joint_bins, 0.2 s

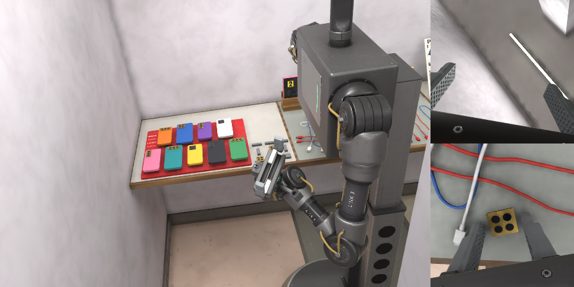R joints -15 65 -112 121 56 -46 -50, -71 -375 855, 1 0 -100, -97 -26 -1, 46. L joints 4 14 -42 137 70 48 -136, 318 329 1371, 6 55 83, -52 -69 50, 110. Torso joints 924. Base. Camera 425 1081 1972, 1 -82 -57, -99 7 -13

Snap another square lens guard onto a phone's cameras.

129 128 128 127 126 128 130 107 128 128 128 128 128 128 128 255 128 128 128 128
